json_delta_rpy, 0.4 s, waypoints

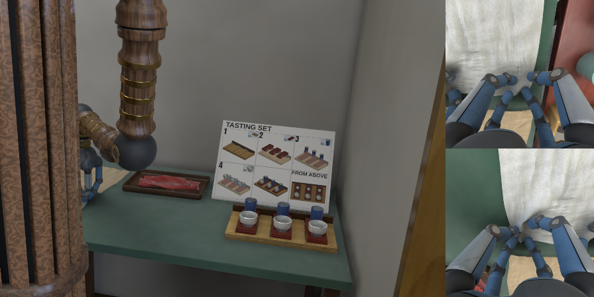R 474 108 19, 1 1 -100, 70 71 1, 22, tips 0 -15 179, 37 0 179, 2 27 180, -18 0 180. L 470 283 19, 0 0 -100, -71 71 0, 50, tips 0 34 179, 20 0 179, 1 -35 179, -19 0 179. Base. Camera -776 -558 617, 95 14 -28, 17 -98 6

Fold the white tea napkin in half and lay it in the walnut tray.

{"right": {"position": {"x": -1.8, "y": -1.9, "z": -4.2}, "rotation": {"roll": -0.5, "pitch": 0.6, "yaw": -0.1}, "grip": 0.01, "thumb": {"thumb_x": 0.0, "thumb_y": 8.4, "thumb_z": -0.7}, "index": {"index_x": -0.1, "index_y": 0.7, "index_z": 0.1}, "middle": {"middle_x": -2.0, "middle_y": -2.2, "middle_z": -1.1}, "ring": {"ring_x": 3.6, "ring_y": 0.3, "ring_z": -0.4}}, "left": {"position": {"x": -0.5, "y": 0.5, "z": -3.0}, "rotation": {"roll": 0.1, "pitch": 0.2, "yaw": 0.0}, "grip": 0.26, "thumb": {"thumb_x": 0.0, "thumb_y": 0.5, "thumb_z": 0.7}, "index": {"index_x": -8.8, "index_y": 0.0, "index_z": -0.3}, "middle": {"middle_x": -0.8, "middle_y": -0.3, "middle_z": 0.1}, "ring": {"ring_x": 9.4, "ring_y": 0.0, "ring_z": -0.5}}, "base": {"forward": -0.1, "left": 0.0, "turn_left": 0.0}}
